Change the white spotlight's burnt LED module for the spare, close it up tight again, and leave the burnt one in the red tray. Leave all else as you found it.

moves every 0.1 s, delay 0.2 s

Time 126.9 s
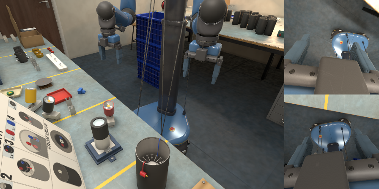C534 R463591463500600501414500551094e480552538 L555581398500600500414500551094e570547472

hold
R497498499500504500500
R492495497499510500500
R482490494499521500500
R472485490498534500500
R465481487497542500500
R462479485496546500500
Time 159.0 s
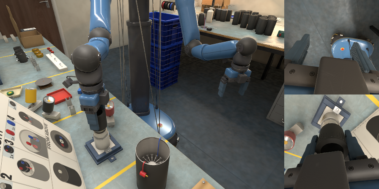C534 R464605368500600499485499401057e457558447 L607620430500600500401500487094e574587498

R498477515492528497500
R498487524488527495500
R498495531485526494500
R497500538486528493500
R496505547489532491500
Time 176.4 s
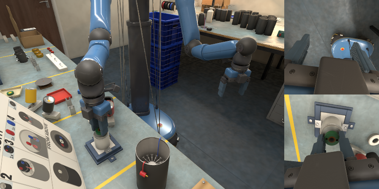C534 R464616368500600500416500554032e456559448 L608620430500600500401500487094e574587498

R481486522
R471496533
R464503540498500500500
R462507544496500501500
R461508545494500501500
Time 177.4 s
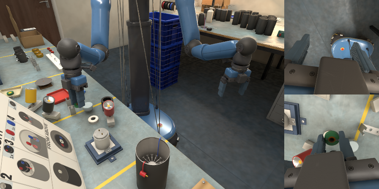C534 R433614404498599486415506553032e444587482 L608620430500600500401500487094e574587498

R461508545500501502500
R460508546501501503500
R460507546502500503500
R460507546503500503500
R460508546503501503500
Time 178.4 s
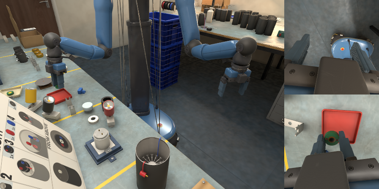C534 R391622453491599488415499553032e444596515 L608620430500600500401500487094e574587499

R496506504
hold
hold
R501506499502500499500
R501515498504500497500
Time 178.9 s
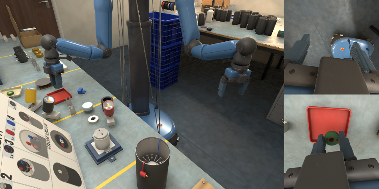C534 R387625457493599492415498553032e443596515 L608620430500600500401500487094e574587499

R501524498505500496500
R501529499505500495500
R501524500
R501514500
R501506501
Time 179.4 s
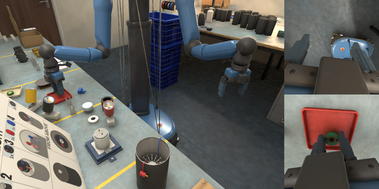C534 R388636457500600500415500553032e442596513 L607620430500600500401500487094e574587499

hold
hold
hold
R500500500500500500519
hold
hold
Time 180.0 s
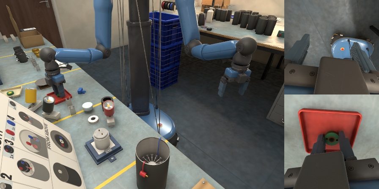C534 R388639457500600500415500553032e442596514 L608620430500600500401500487094e574587499

hold
hold
hold
R500496500
R500488500
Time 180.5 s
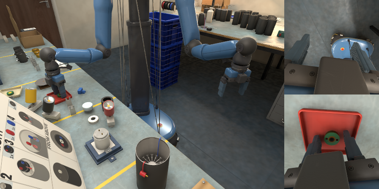C534 R388639457500600500415500553051e442596514 L608620430500600500401500487094e574587499

R497475500498500502500
R494461500493500507500
R486457503491500509500
R475464509493500508500
R463480514497501505500
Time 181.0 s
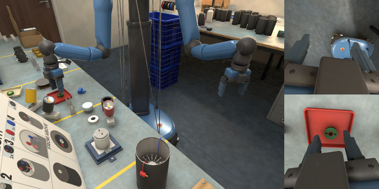C534 R387628457495600495415498553051e442596514 L607620430500600500401500487094e574587498

R454498519502501501500
R448510519505500498500
R445513515506500495500
R445513510506500493500
R445513504506500492500
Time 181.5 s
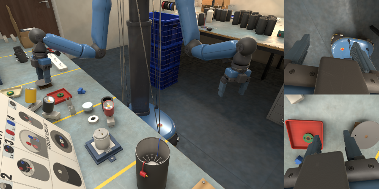C534 R366620465489599492416495554051e433594510 L608620430500600500401500487094e574587499

R444513499504500494500
R443512495502500498500
R446512492
R451511491
R462510491
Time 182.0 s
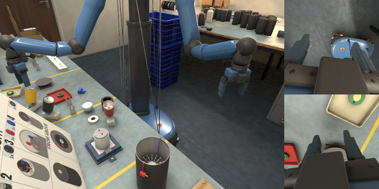C534 R331628466501600500416500554051e401579499 L607620430500600500401500487094e574587499

R479510494
R491509497
hold
hold
hold
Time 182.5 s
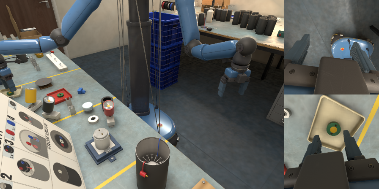C534 R318634463500600500416500554051e391570495 L607620430500600500401500487094e574587499

hold
R496505498
R492510496
R494511497
R498511499
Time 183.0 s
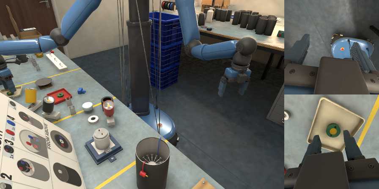C534 R317635463500600500416500554051e390569495 L608620430500600500401500487094e574587499

R500507500
hold
hold
R500500501500500500477
hold
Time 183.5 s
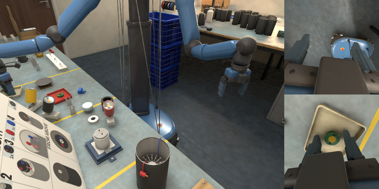C534 R315639462500600500416500554051e387567494 L607620430500600500401500487094e574587498

R500500500
hold
hold
hold
hold
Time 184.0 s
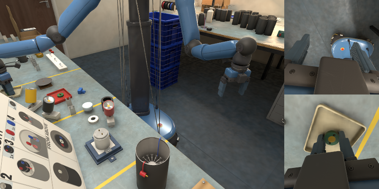C534 R315639462500600500416500554033e387567494 L608620430500600500401500487094e574587498

R500499500500500500495
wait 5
R500493500
R500484500500499500500
R501474500500496500500
R502465500500492500500
R504453499500488499500
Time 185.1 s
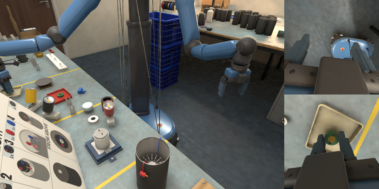C534 R315634462500600500415500552033e388567494 L607620430500600500401500487094e574587498

R508444497500485500500
R512443493498483505500
R517446490496482510500
R525453486495482515500
R532461482493482518500
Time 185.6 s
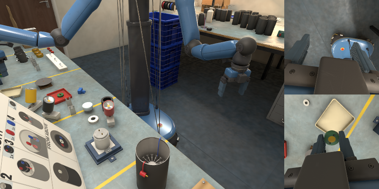C534 R320603459491600496403493525033e393572494 L607620430500600500401500487094e574587498

R540473478493482517500
R548485475495483513500
R553495473497484508500
R555502472498485504500
R555506471498485502500
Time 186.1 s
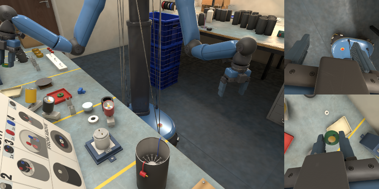C534 R341590448469593480405468497033e409583495 L608620430500600500401500487094e574587499

R555507471498485501500
R555506470499485500500
R555506469500486500500
R554506468500486499500
R554506467501485498500
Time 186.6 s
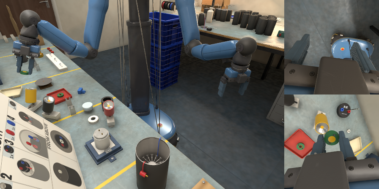C534 R371593432473591470411464472033e426590496 L608620430500600500401500487094e574587498

R553506467502485498500
R553506467502485498500
R553506467502486498500
R552506466503486498500
R551506465504485498500
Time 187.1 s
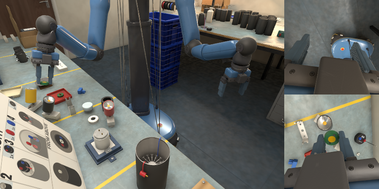C534 R401596414484593467422468447033e435591492 L607620430500600500401500487094e574587498

R551506465504485498500
R551506465506486498500
R550505465508486498500
R549505466509486499500
R549506466510486500500
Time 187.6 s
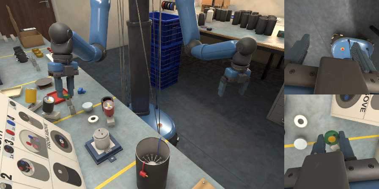C534 R430600395496596474439476425033e442586480 L607620430500600500401500487094e574587499

R546505468512487500500
R541504471514488500500
R538504472513488500500
R537504471507489500500
R532504473501490500500
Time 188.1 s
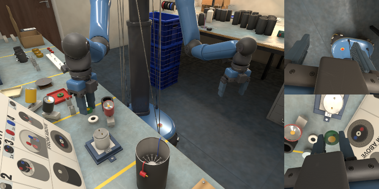C534 R455603377500600496460497408033e451571458 L608620430500600500401500487094e574587499

R521506482499492500500
R510507491499495499500
R502505497
hold
R499500500500500500500
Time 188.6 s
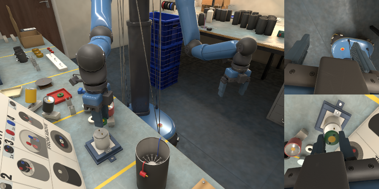C534 R468606367500600500474500403033e458556446 L608620430500600500401500487094e574587499

hold
hold
R495508502
R491516503500501500500
R491518503
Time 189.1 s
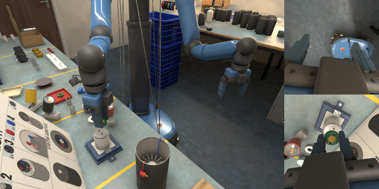C534 R467607367500600500474500403033e458556446 L608620430500600500401500487094e574587498

R494517501500501500500
R498515501
R500512500
R500510500
R500507501
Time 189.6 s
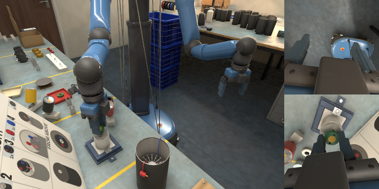C534 R464616368500600500472500404033e456558447 L607620430500600500401500487094e574587498

R500504501
R500501500
hold
hold
R500500500500500500519
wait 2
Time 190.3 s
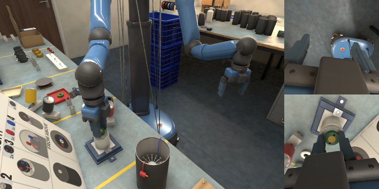C534 R464619368500600500472500404033e456559448 L608620430500600500401500487094e574587498

hold
hold
hold
R500496500
R500488500
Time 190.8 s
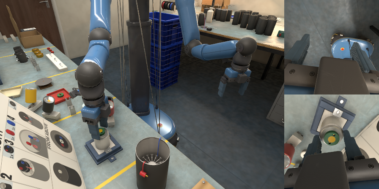C534 R464619368500600500472500404052e456559448 L608620430500600500401500487094e574587498

R498481502500500500513
R494476505
R485483510
R475500517
R469516527
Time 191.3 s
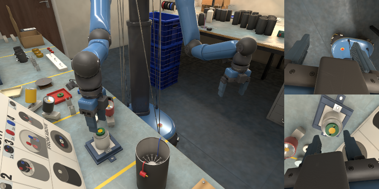C534 R462610369500600500473500404059e456560448 L608620430500600500401500487094e574587498

R468524535
R472527542
R480527547
R490526548
R497524546
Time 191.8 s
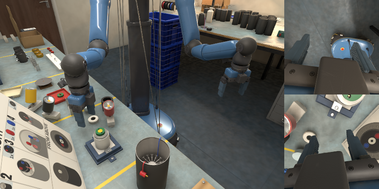C534 R447621388500600500472500404065e449576464 L607620430500600500401500487094e574587498

R501520536
R501516521
R500511509
R500505502
hold
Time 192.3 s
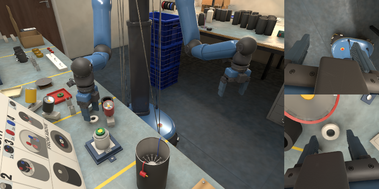C534 R445632406500600500473500404065e448589484 L608620431500600500401500487094e574587498

hold
hold
hold
R500508500
R501515500
R501516500
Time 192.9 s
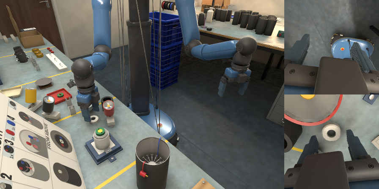C534 R445633406500600500473500404065e448589485 L608620430500600500401500487094e574587498

R500513500
R500507501
hold
R500500500
R500500500500500500472
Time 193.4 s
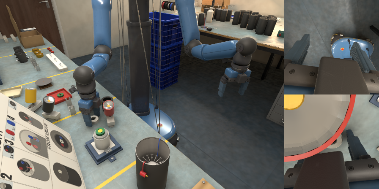C534 R446640407500600500472500404065e448589486 L608620430500600500401500487094e574587498

hold
hold
hold
hold
hold
hold
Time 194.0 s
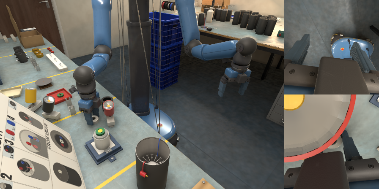C534 R446640407500600500472500404045e448589486 L608620430500600500401500487094e574587498

hold
R500490500
R500479498
R499466489
R499458477
R501464460
R505474447
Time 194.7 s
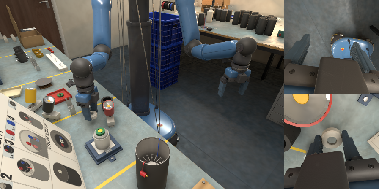C534 R445629403500600500473500404045e448588483 L608620430500600500401500487094e574587498

R516478445
R528479449
R536481458
R537485468
R527494481
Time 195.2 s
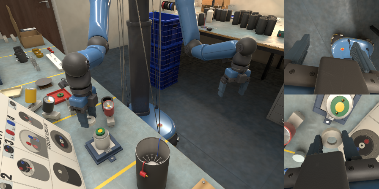C534 R454615376500600501473501404045e451570457 L607620430500600500401500487094e574587498

R514502491499500500500
R505504496
hold
hold
R500500501
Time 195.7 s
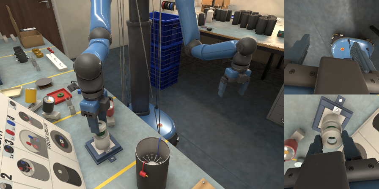C534 R464613368500600500472500404045e456558447 L608620430500600500401500487094e574587499

R500501501
R500505500
R500510500
R500512500
R500512501
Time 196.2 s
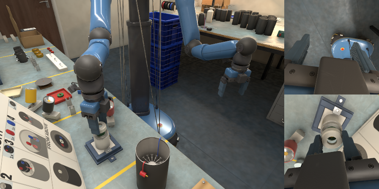C534 R464615368500600500472500404045e457558447 L608620430500600500401500487094e574587499

R500511500
R500512500
R500514500
R499518500
R499519500
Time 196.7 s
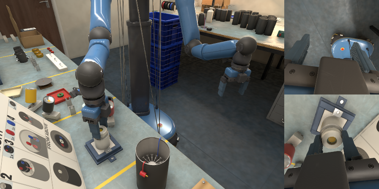C534 R464619368500600500472500404045e456558447 L608620431500600500401500487094e574587498

hold
hold
R499514501
R499509501
R499503500
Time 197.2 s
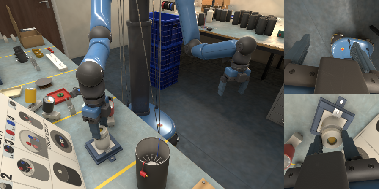C534 R464619368500600499472499404045e457557447 L608620431500600500401500487094e574587499

R500499500
R500498500
hold
hold
R500498500501500500520
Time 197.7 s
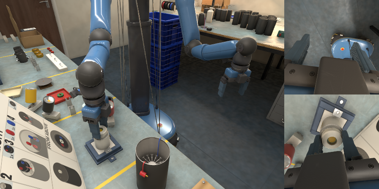C534 R464619368500600499472499404045e457559448 L608620430500600500401500487094e574587498

hold
hold
hold
hold
hold
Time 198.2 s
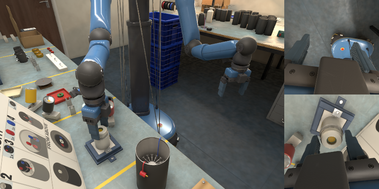C534 R464618368500600500472500404065e457559448 L608620430500600500401500487094e574587498

R499499501
R499492501
R499484501
R495478505
R488477511
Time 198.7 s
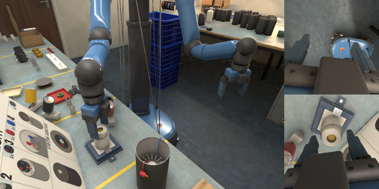C534 R464616368500600500472500404065e456559448 L608620430500600500401500487094e574587498

R478490522
R468505532500500500500
R464514540
R465516544500500500500
R470517548497500500500
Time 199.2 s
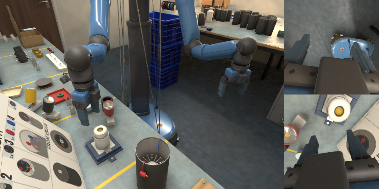C534 R453611379500600500472500404065e452568455 L608620430500600500401500487094e574587498

R474517550494500501500
R478516553495500501500
R483516554496500501500
R488515551
R492514546
